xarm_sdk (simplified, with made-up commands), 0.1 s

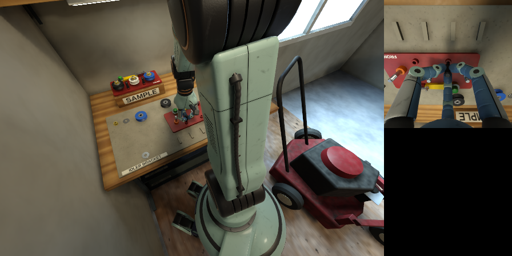R 230 -244 65, 0 -1 -100, 91 41 0, 6, tips 0 -12 144, 10 5 144, -9 5 144. Base. Camera 10 144 574, 27 -54 -80, -90 -44 0
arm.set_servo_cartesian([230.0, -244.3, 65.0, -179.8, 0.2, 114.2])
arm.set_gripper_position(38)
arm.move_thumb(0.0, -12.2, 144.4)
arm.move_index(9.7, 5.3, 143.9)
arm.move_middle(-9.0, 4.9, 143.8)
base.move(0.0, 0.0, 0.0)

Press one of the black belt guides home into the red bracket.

arm.set_servo_cartesian([230.0, -244.3, 61.0, -179.8, 0.3, 114.2])
arm.set_gripper_position(0)
arm.move_thumb(0.0, -1.3, 138.7)
arm.move_index(-4.6, -4.3, 134.0)
arm.move_middle(5.8, -2.2, 134.8)
base.move(0.1, -0.1, 0.0)
